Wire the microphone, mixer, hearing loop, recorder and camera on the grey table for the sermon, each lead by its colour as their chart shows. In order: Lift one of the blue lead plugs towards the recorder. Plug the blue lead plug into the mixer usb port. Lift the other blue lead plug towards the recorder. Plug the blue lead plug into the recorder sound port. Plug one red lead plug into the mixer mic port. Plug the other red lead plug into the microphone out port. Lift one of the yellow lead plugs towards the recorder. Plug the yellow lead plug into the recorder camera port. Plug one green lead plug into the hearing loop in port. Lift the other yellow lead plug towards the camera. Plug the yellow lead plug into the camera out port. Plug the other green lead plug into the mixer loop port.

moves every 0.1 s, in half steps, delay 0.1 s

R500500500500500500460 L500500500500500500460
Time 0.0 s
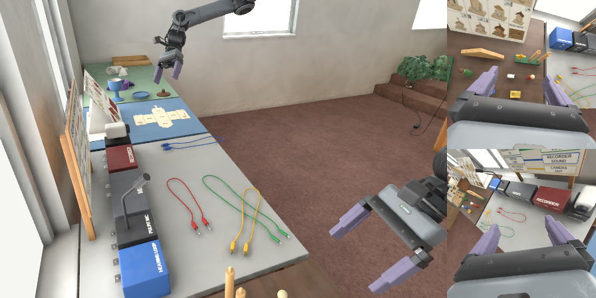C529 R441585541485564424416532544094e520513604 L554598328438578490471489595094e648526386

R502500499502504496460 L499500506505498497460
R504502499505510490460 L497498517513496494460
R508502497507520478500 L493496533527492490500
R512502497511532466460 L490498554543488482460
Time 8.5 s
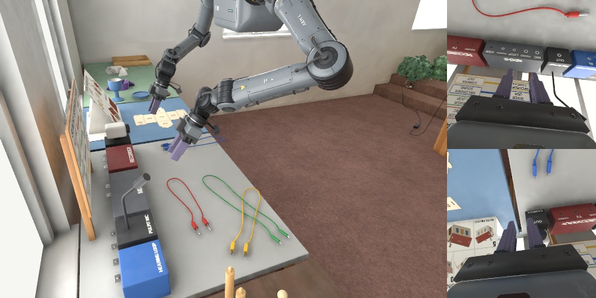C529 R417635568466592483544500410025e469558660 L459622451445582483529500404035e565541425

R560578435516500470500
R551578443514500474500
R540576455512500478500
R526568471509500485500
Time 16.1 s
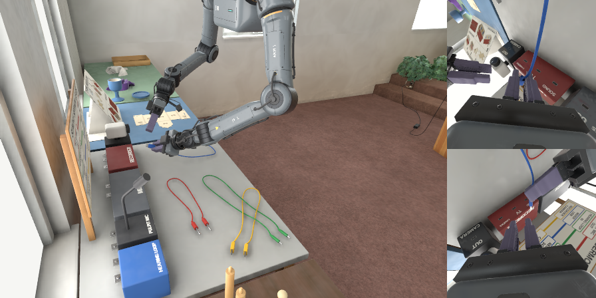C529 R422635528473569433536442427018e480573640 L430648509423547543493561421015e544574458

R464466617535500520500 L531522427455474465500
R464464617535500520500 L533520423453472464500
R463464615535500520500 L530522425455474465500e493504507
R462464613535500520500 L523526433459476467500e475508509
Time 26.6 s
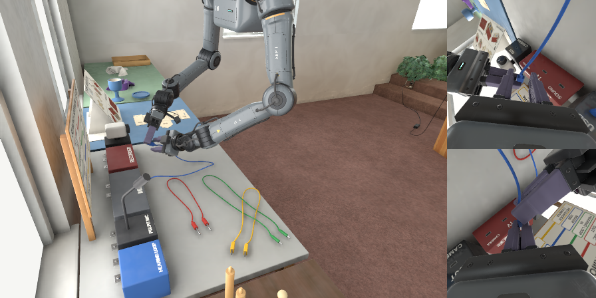C529 R422643511475563426533434433008e483579622 L429646513421536550484566427034e545577465

hold
hold
hold
hold
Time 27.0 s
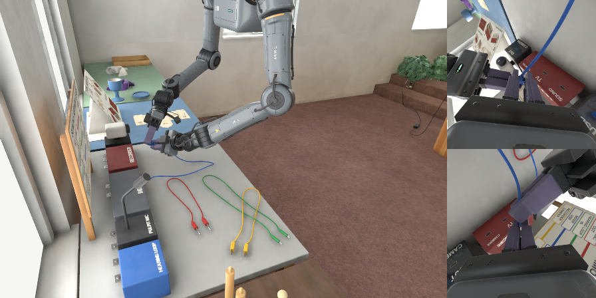C529 R422644511476563426533434433008e483579622 L429647514422537550485566427015e544577465

R500498500
hold
hold
R500500500499500498510
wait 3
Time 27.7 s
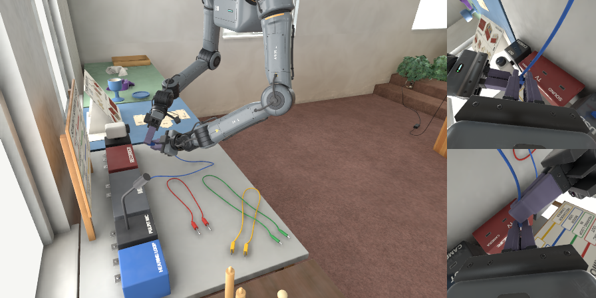C529 R422644511476563426533433433008e483579621 L429647514422538550485566426015e544577465

hold
hold
R502496503
R505490511
R505482526503500501500 L500500500
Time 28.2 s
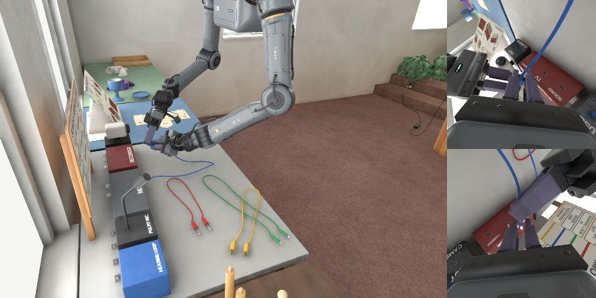C529 R422643511476563426533433433018e483579622 L429647513422537550485566426015e544577465

R504474543507500503500e505488544 L500500500499500498500
R499466560509500506500 L502504496493496493500e504496495
R490464580515500509500 L503510491485490488500
R481462596523500514500 L508514483475486480500
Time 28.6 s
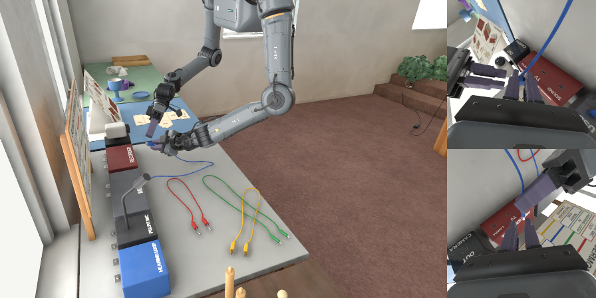C529 R423637520474565429534437430018e485577631 L429647513422540548487565425015e544576465

R472462607530500516500 L509518477465480472500
R466464613534500519500 L512520471458474468500
R464466617534498519500 L515520469453472464500
R464466617534498519500 L515522469454472463500
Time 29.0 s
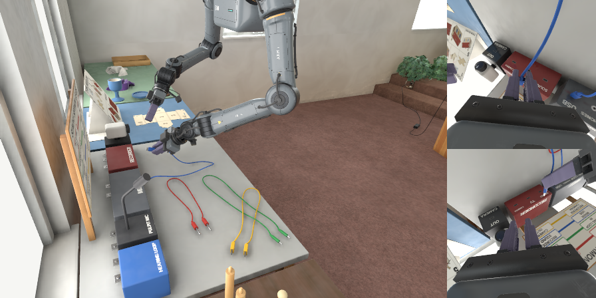C529 R418629543466575444540457419018e485569647 L431651508426563524509544411015e548577468

R460464617535500520500 L510524467458474465500
R462466606532500520500 L499530469464478471500
R469470592528500517500e485448553 L487536473471484478500
R478478572523500514500e486458540 L476538475481490486500
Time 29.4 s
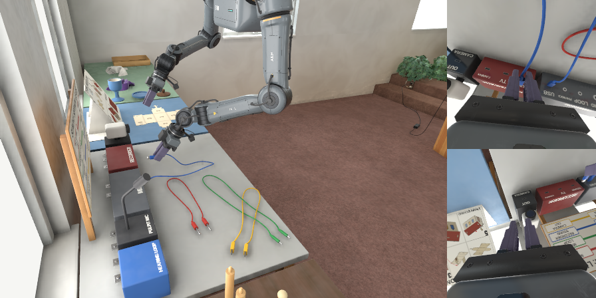C529 R410621568455581463545485412018e482558662 L433656501444582489533511406015e542580477

R484484549515500509500e490472525 L470536479491496494500
R491492527508502505500e494484513 L473528484
Re498492504 L482518490
L489508498
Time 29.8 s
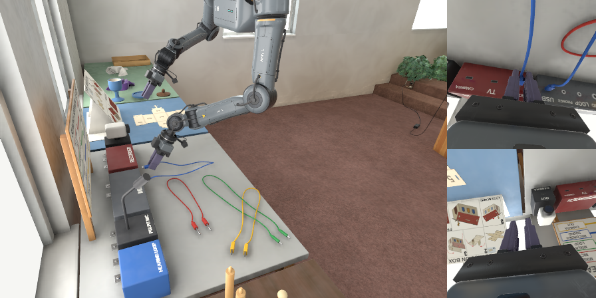C529 R407618580449582473545499411018e480551669 L427664497450584479538500407015e531581481

L496504498
hold
R500500500
hold
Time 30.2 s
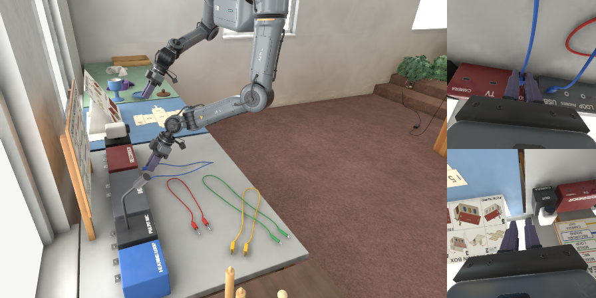C529 R406618580449582474545499411018e480551669 L426665496449584480538500407015e529580482

L497498499
L493498497
L490498495
L490498495
L491498497
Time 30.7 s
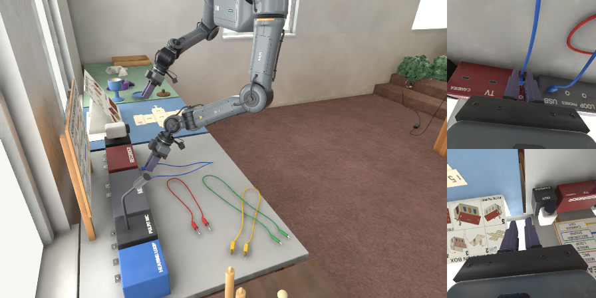C529 R406618580449582474545499411018e480551669 L424665496449584480538500407015e529580482

L491498497
L488498496
L486496493
L483494492
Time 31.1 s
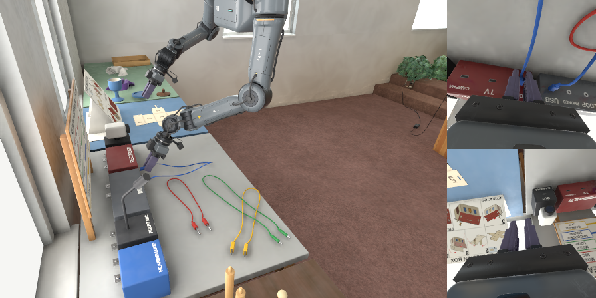C529 R407618580449582474545499411018e480551669 L423665495450584480538500407015e527580482

L479494490
L476492489
L473492489499498503500
L472492487
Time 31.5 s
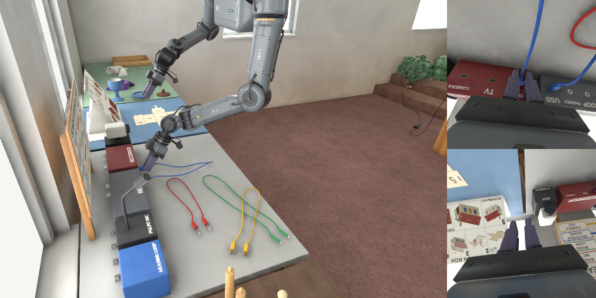C529 R407618581449582474545499411018e480551669 L423665495451585480537500407015e526580482

L476492489
hold
hold
L488496493
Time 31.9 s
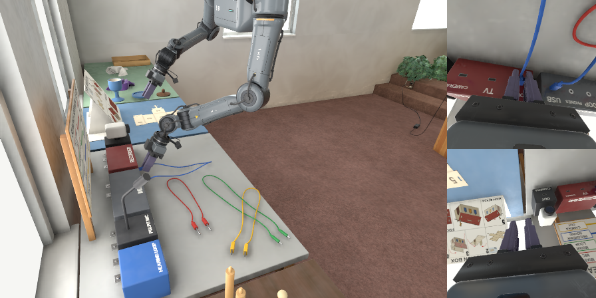C529 R407618581449582474545499411018e480551669 L422665495452585480538500407015e525580482

L496498498499500506514
L499498498498500504500e502500492
hold
hold
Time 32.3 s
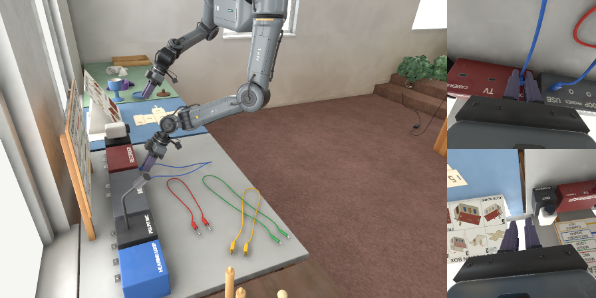C529 R406618580449582474545499411018e480551669 L422665495450584480538500407015e526580482

hold
hold
hold
hold
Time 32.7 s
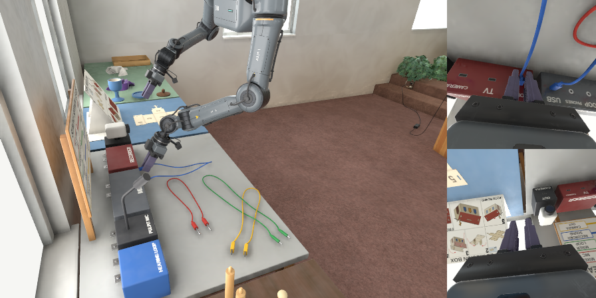C529 R406618580449582474545499411018e480551669 L421664495450584479538500408022e526580481

hold
hold
hold
L504492502
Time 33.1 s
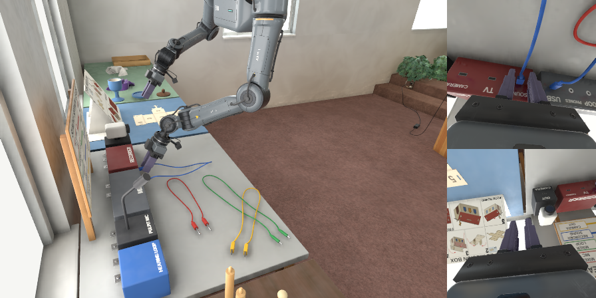C529 R406618580449582474545499411018e480551669 L421664494450584479538500407029e526580481

L512480504
L520462501
L528448491
L539438475500502500500
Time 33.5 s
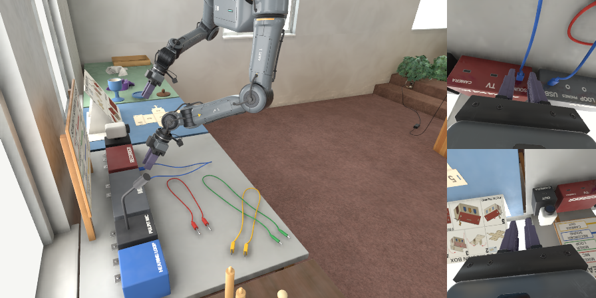C529 R406618580449582474545499411018e480551669 L424660495450584479538500407029e530580479

L548432457
L557432437499504503500
L560432423499506503500
L563432414498506501500e589462435
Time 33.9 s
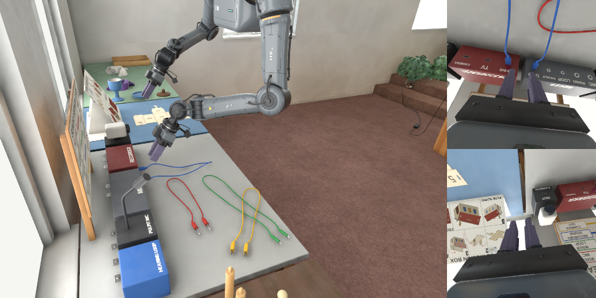C529 R406618580449582474545499411018e480551669 L434645486449584480536500407029e544578469

L561432410498504501500e588456440
L561434410499504503500e588452452
L560436413499506503500e585448461
L555440423e570448468
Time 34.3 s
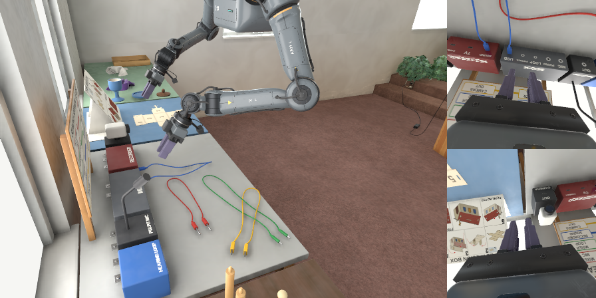C529 R406618580449582474545499411018e480551669 L447630467447583482533500405029e563569456

L546450434498504501500
L532464453
L521478470500502500500
L510490486
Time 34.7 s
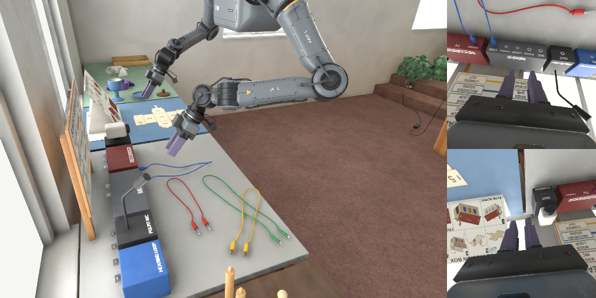C529 R406618580449582474545499411018e480550669 L457620454445582483530499404029e575558450

hold
hold
hold
B501491500
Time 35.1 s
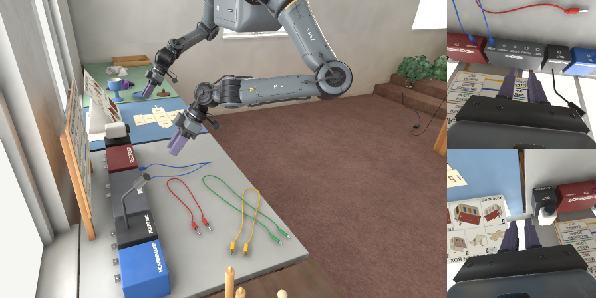C529 R406618580449582474545499411018e480550669 L459618451445582483529500404029e577557449

B502475501
B503460502
B503453502
L498500501 B503455502
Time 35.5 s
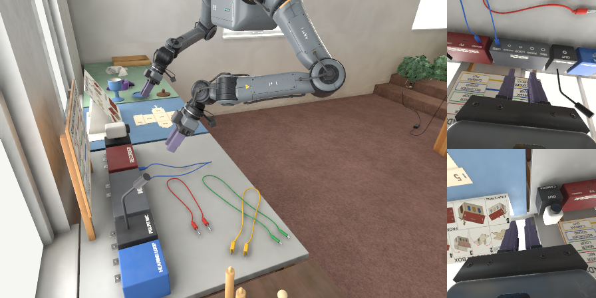C529 R402618588449582474545499411018e475551678 L455618459445582483529500404029e573557457

B503465502
B502481501
hold
hold
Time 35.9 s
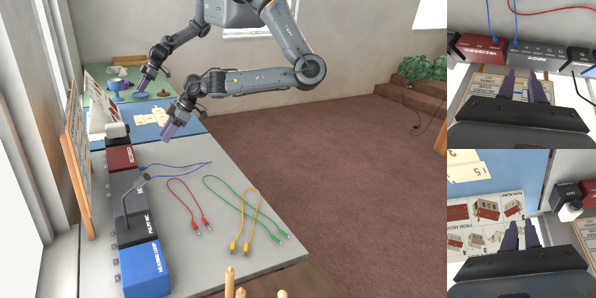C529 R395617603449582474546500411018e468550692 L448618474445582483530500405029e566557472

hold
hold
hold
hold
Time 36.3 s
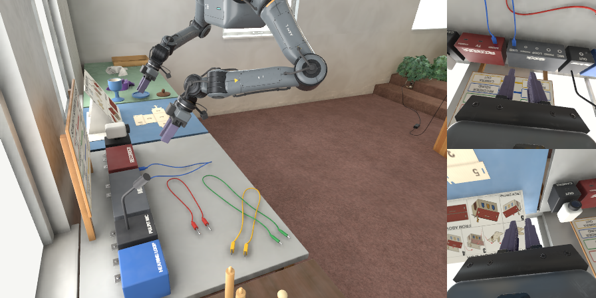C529 R395618601449582473546499411018e468550691 L449618472445582483530500405029e566557471

L505506492500492500500
L508512483500482500500
L516522473500468500500
L520530461500456500500
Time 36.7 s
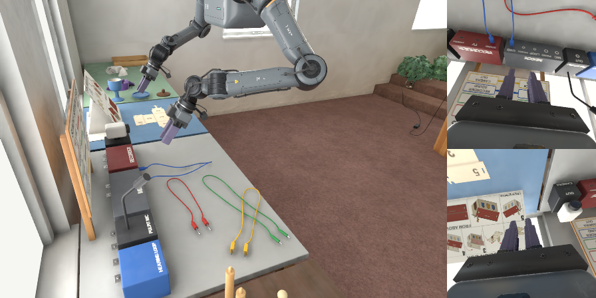C529 R395618601449582473546499411018e468550691 L449619471446582480534500406029e567558473

L527538449502444499500
L532542443502436499500
L536546441500432500500
L536546441500430500500e455524496
